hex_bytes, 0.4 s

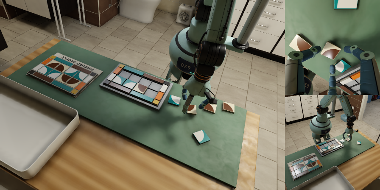R 254 619 554, 0 100 0, -99 0 12, 68, tips 0 -43 146, 36 21 147, -36 21 146. Base. Camera 1516, 7 72 69, 100 -9 0

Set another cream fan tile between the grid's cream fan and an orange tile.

80780082280080080087D8008278017E77ED8008197ED800800800800
